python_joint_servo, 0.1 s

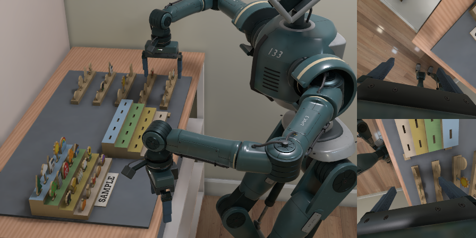R joints 71 89 -70 122 90 -92 -30, 337 -389 142, 0 0 -100, 90 -44 0, 110. L joints 83 47 -81 84 -95 93 -144, 526 282 131, 0 0 -100, 0 -100 0, 110. Torso joints 370. Base. Camera 799 1442 1129, -23 -82 -53, -96 29 -2
right.servo_j([1.246, 1.545, -1.225, 2.137, 1.575, -1.597, -0.529])
right.gripper.move(0.110)
left.servo_j([1.453, 0.827, -1.414, 1.472, -1.657, 1.632, -2.505])
left.gripper.move(0.110)
torso.move(0.370)
base.move(0.000, 0.000, 0.000)

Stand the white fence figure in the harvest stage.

right.servo_j([1.242, 1.546, -1.229, 2.138, 1.571, -1.591, -0.529])
right.gripper.move(0.070)
left.servo_j([1.452, 0.827, -1.414, 1.471, -1.658, 1.631, -2.505])
